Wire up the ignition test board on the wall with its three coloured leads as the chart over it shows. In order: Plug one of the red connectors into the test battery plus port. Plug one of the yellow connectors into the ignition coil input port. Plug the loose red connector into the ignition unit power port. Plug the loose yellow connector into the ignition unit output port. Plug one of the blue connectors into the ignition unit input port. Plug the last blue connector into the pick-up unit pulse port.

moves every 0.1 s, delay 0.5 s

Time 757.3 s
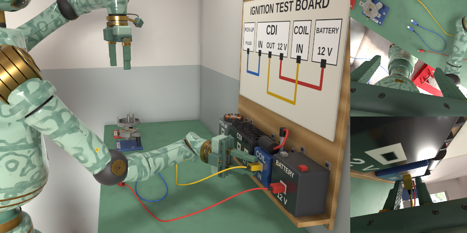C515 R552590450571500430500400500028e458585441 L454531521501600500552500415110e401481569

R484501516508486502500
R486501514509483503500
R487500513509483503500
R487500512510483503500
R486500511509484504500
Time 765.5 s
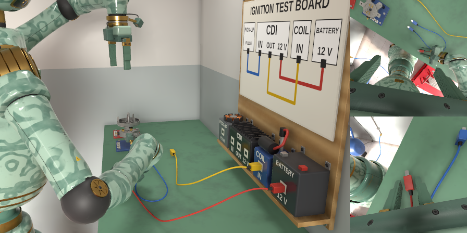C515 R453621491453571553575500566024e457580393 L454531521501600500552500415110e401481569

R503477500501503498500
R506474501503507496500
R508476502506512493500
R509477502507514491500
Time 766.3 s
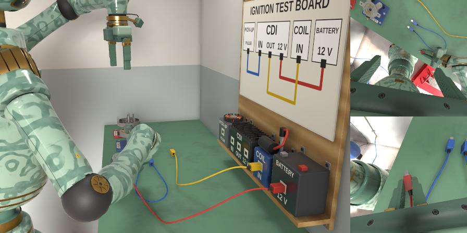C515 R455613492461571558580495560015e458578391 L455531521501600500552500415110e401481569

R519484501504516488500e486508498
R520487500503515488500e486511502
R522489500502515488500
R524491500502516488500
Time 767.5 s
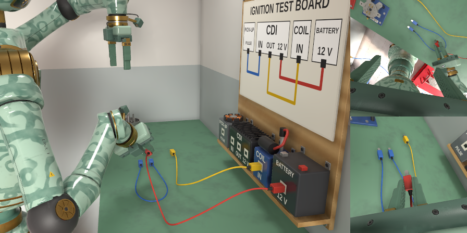C515 R479595492540560570584446497015e442586387 L454531521501600500552500415110e401481569

R524498497496516488500
R523498497495516489500
R523499496494516489500
R522499496493516490500
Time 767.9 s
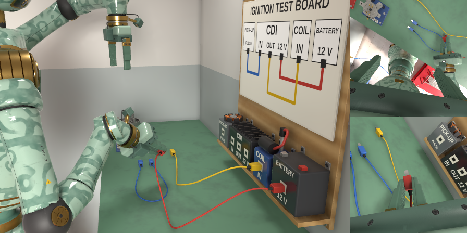C515 R490594492564552556572433481015e436593396 L454531521501600500552500415110e401481569

R522498496493516490500
R522498497492516491500
R522498496492516491500
R521498496492516491500
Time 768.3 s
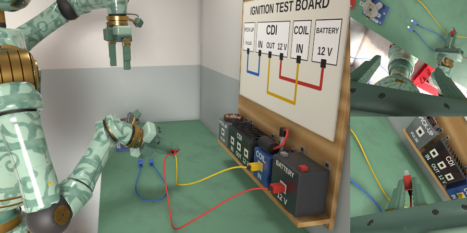C515 R500593490583543537554421471015e432598406 L454531521501600500552500415110e401481569

R521497496491516492500
R520497496490516493500
R520497495490516493500
R519498495490515494500
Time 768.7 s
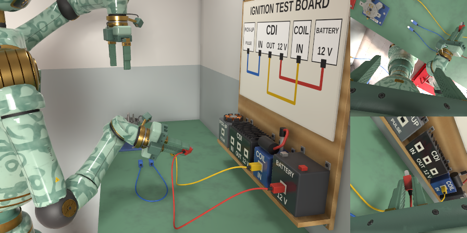C515 R509592488594533512535412469015e431600418 L454531521501600500552500415110e401481569

R519497496490515495500
R519497496490515495500
R519497496490516495500
R519497495489516496500
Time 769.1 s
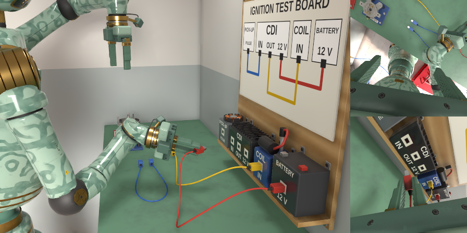C515 R518591487597522486518405475015e434599430 L454531521501600500552500415110e401481569

R518497496490514498500
R516498498493510499500
R513499499496505499500
R507499499
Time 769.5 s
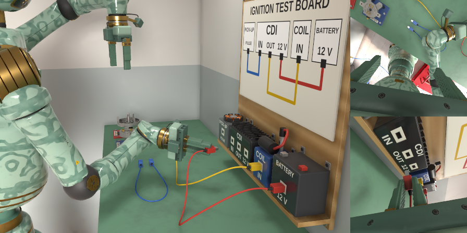C515 R527590485592510463505401487015e439595442 L454531521501600500552500415110e401481569

hold
hold
hold
R504500490
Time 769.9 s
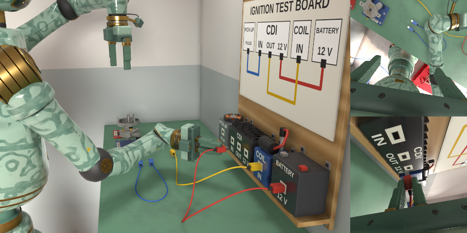C515 R534590484584500446500400499015e446589454 L455531521501600500552500415110e401481569

R509500479
R511499474
R510499477e507503480
R509499485
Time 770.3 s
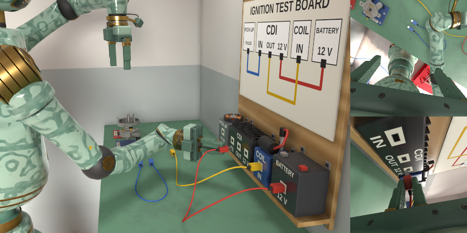C515 R535589484584500446500400500015e447587454 L454531521501600500552500415110e401481569

R508500493
R506500498
R502499499
hold
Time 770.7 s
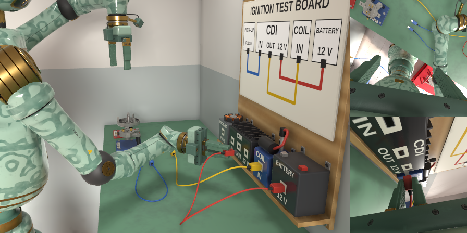C515 R539590476584500446500400500015e448589449 L455531521501600500552500415110e401481569

hold
hold
R501499500500501500500
R502499501
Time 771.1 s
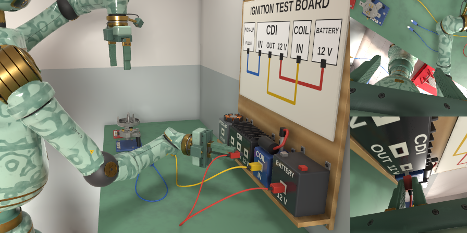C515 R542590473584500446500400500015e451588446 L455531521501600500552500415110e401481569

R504499501
R505500501
R505500500
R505499501
R505499501
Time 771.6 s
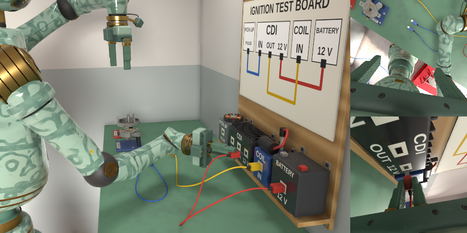C515 R542590473584500446500400500015e451588446 L454531521501600500552500415110e401481569

R505500501
R507500501
R508499501
R508499501
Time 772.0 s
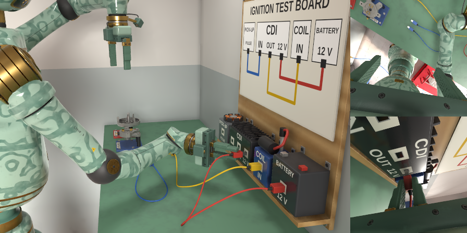C515 R544590473584500445500400500015e453587447 L455531521501600500552500415110e401481569

R509499501
R510500501
R510500501
R501500500500499500500
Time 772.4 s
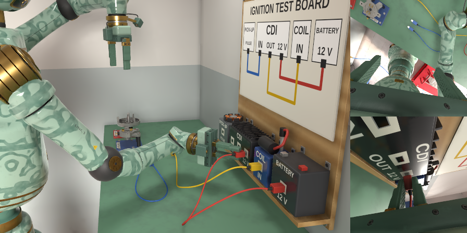C515 R546590474583500445500400500015e454586449 L454531521501600500552500415110e401481569

hold
hold
hold
R501500500
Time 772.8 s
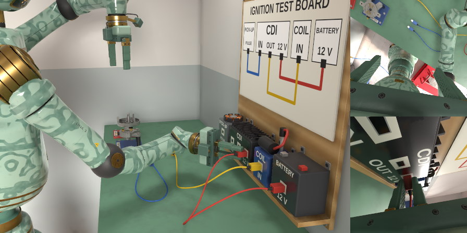C515 R548590474583500444500400500015e455584450 L454531521501600500552500415110e401481569

hold
R500499500
R499499499
R498499499
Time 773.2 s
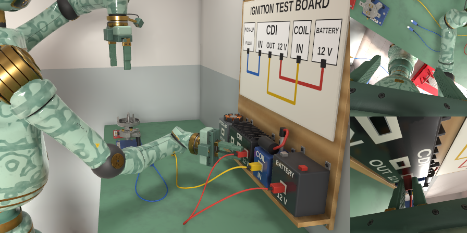C515 R548590474583500444500400500015e455584450 L454531521501600500552500415110e401481569

R498499499500499500500
hold
hold
R499499500500500500500
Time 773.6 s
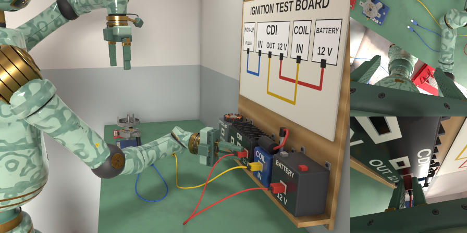C515 R548590474583500444500400500015e455585450 L455531521501600500552500415110e401481569

hold
hold
hold
R499499499500500500513
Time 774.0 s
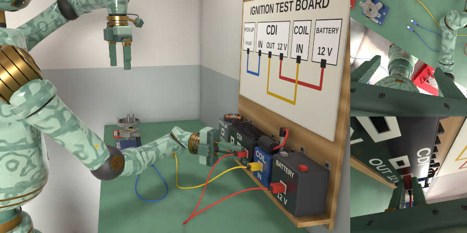C515 R548590474584500446500400500015e455585449 L455531521501600500552500415110e401481569

hold
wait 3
R492500505
R482500511501499500500
R477499517505495500500
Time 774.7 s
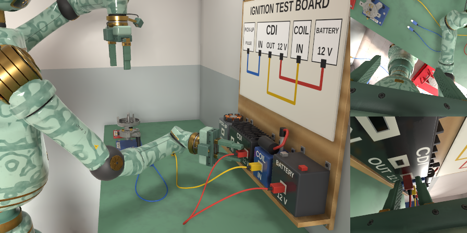C515 R547589474584500446501400500028e455585448 L454531521501600500552500415110e401481569

R480498518509490502500
R484497518511487503500
R487495518512485504500
R488493519512485505500
R489492519512485505500
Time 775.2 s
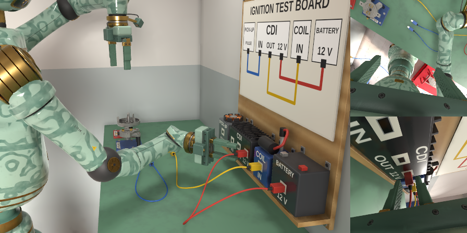C515 R543590477585501447501400499028e452586449 L455531521501600500552500415110e401481569

R491491519512485506500
R492490519511485507500e500502489
R492491520511485507500
R491493522510485508500
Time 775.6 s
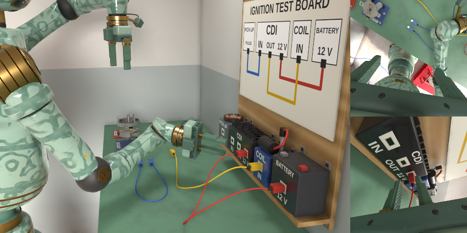C515 R536588485593514465508402483028e446591445 L455531521501600500552500415110e401481569

R490497523510485508500
R490500523510484509500
R490503523509485510500
R489506523508485510500
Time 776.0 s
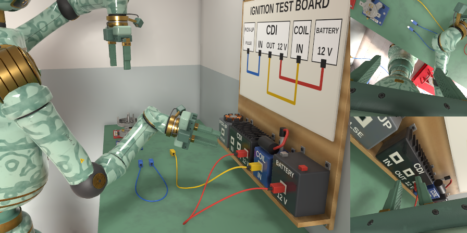C515 R532585493596527489522407470028e444594441 L454531521501600500552500415110e401481569

R488508522508485510500
R488509521507485511500
R489510521507484512500
R489511521506484512500
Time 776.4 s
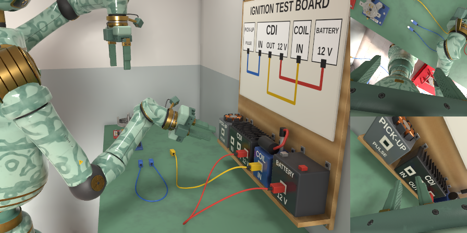C515 R528584502591538515541416464028e444594439 L454531521501600500552500415110e401481569

R489512520505485512500
R488512519505485512500
R488511519504485513500
R488512518503485513500
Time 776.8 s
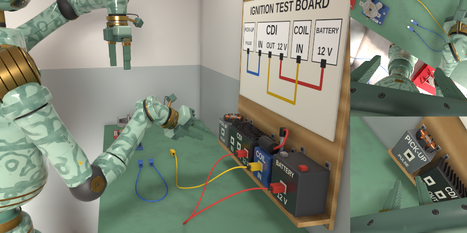C515 R523587512579549538561428467028e445594437 L454531521501600500552500415110e401481569

R487512518503484513500
R487512518502484514500
R488511517501485514500
R487511517500485513500
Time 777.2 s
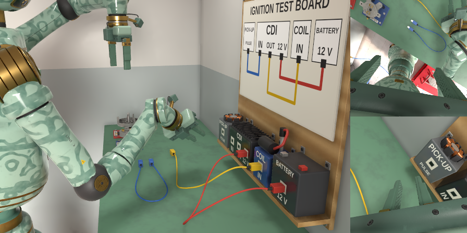C515 R519593520559557557578442477028e448593436 L454531521501600500552500415110e401481569

R487512517500485513500
R487511516499485513500
R486511516498485513500
R486511516497485513500
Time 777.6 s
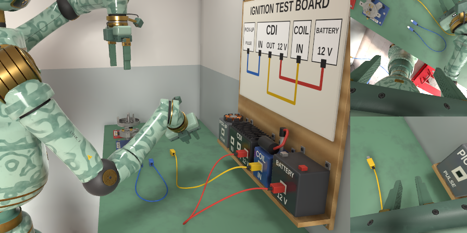C515 R513598528533564569591459494028e453589436 L454531521501600500552500415110e401481569

R487511516497485513500
R488510515496485513500
R488509513497488510500
R491507511498493506500
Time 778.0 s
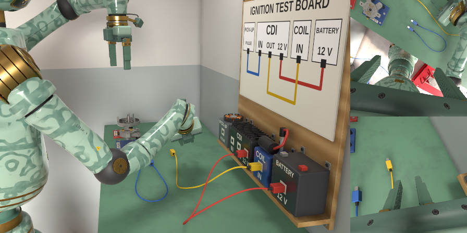C515 R508603535505569573596477515028e459584441 L454531521501600500552500415110e401481569

R494505507498497502500
R497501503499499500500
hold
R500500499500500500500
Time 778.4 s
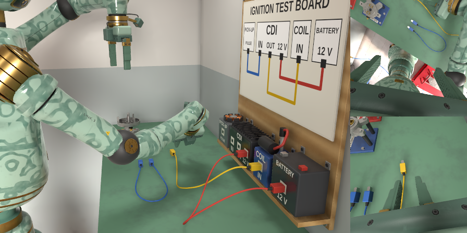C515 R503608542477570567593496537028e465575451 L455531521501600500552500415110e401481569

hold
hold
Re503499497
R500499500e508496493
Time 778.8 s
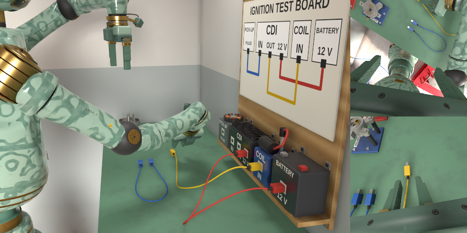C515 R500609544471571565591499541028e466571457 L454531521501600500552500415110e401481569

Re511494490
Re511492490
Re511492491
hold
hold
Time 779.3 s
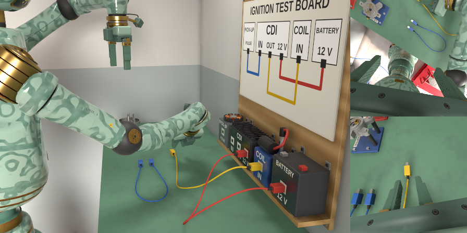C515 R500610544471571565591500541028e466571456 L454531521501600500552500415110e401481569

hold
R495505506500503500500
R490511513500507500500
R488516517500509500500
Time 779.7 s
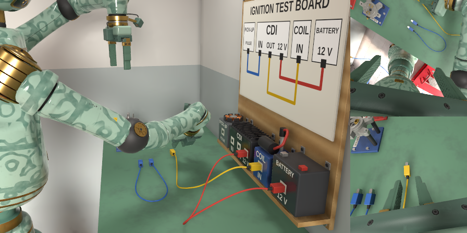C515 R500610544471571564591500541028e471568452 L454531521501600500552500415110e401481569

R490516517500509500500
R492517515500506500500
R495515512500503500500
R497512509
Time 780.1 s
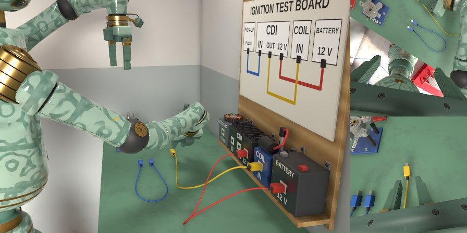C515 R499611546473571565592500538028e471568452 L455531521501600500552500415110e401481569

R498508506
hold
hold
R500500500
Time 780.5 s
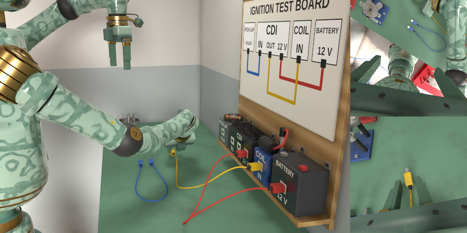C515 R495618552480571568596500529028e466572455 L454531521501600500552500415110e401481569

R500500500500500500472
hold
hold
hold
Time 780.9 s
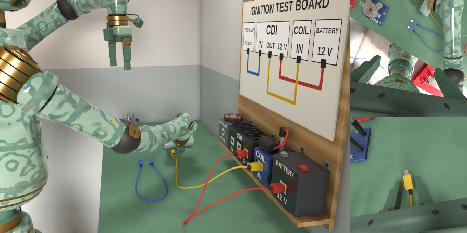C515 R495621555480571568596500528028e465571459 L454531521501600500552500415110e401481569

hold
hold
R499488500500501499500
R500478499501502498500e508500487
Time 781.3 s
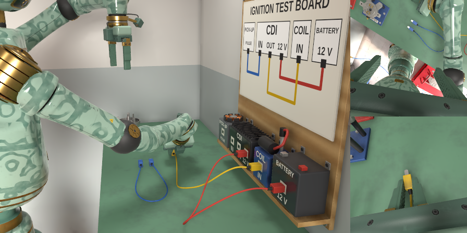C515 R495621555480571568596500528015e465571459 L454531521501600500552500415110e401481569

R504476497501506494500e508504479
R507479495502510491500
R508482493503513488500
R509485492502513487500
R510487490501514487500
R511488488501514487500
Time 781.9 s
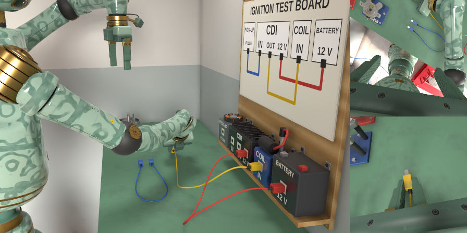C515 R495617555482571568596499527015e466571456 L455531521501600500552500415110e401481569

R512490486500514486500
R513491485499514486500
R513492485498514487500
R513493484498514487500
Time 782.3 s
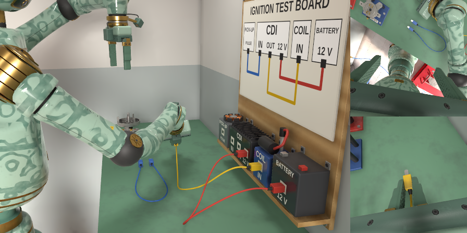C515 R498609552505570571598483510015e467575446 L455531521501600500552500415110e401481569

R513494484497514487500
R513495483496514487500
R512495482495515487500
R512495482495515487500
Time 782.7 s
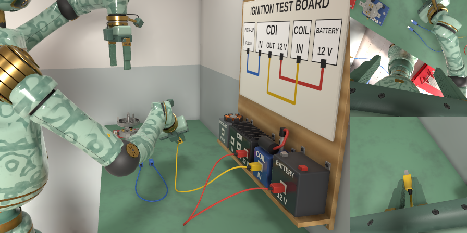C515 R504605547533566568593464491015e465579441 L455531521501600500552500415110e401481569

R512495482494514487500
R512495481493514488500
R511496481493515489500
R511496481492515489500
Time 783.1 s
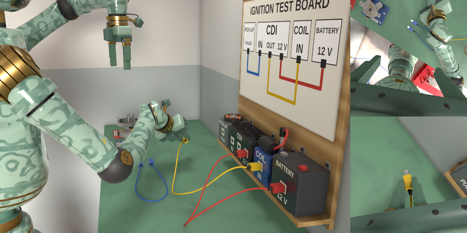C515 R509602540556560557581447475015e461583440 L454531521501600500552500415110e401481569

R511495481491514489500
R511495481491514489500
R510495481491515490500
R509495481490515491500
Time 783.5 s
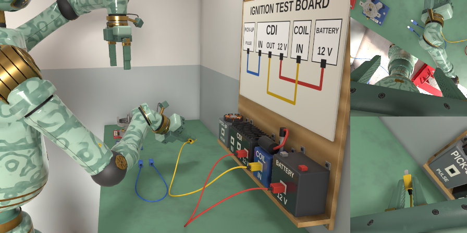C515 R514600532576551539564432465015e457586442 L454531521501600500552500415110e401481569

R509494480489514491500
R509494480489514491500
R509494481489514492500
R508494481489515493500
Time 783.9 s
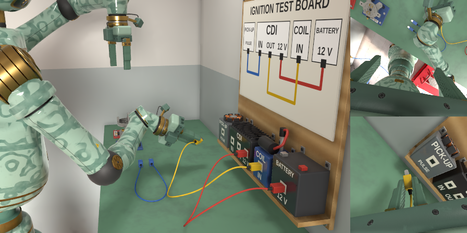C515 R519598525590541517544419462015e454587446 L454531521501600500552500415110e401481569

R507494481489515494500
R507494481488514494500
R508494481488514494500
R507494481488514495500
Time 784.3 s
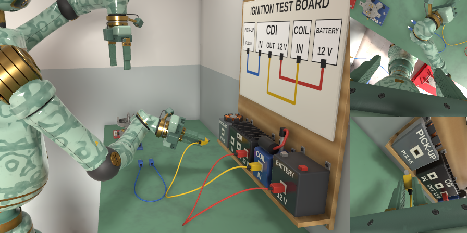C515 R523595517595529493525409467015e452586451 L454531521501600500552500415110e401481569

R507493481487514496500
R506493482488513497500
R506494483492510498500
R506496487496505499500
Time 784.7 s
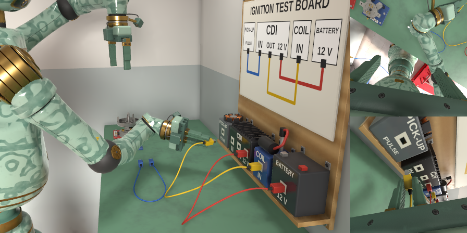C515 R527593509594517469510403479015e451584457 L454531521501600500552500415110e401481569

R504498491
hold
hold
hold
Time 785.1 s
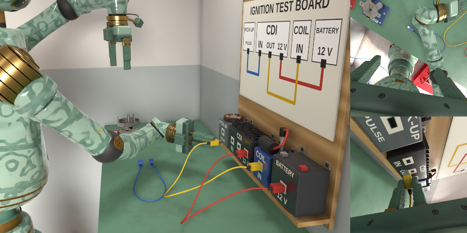C515 R530591501586503449501400496015e452579464 L454531521501600500552500415110e401481569

R505499490
R510499479
R513500474e511507475
R513499477
